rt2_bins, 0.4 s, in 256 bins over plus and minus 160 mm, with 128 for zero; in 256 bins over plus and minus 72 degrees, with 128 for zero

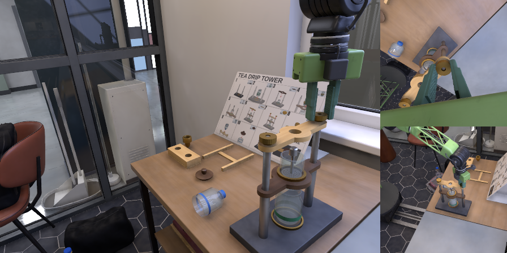R 1103 -203 251, 0 0 -100, 83 -56 0, 27. Base. Camera 625 -454 445, 49 79 -37, 83 -55 -8

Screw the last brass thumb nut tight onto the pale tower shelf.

0 128 128 128 128 128 66 200 128 128 128
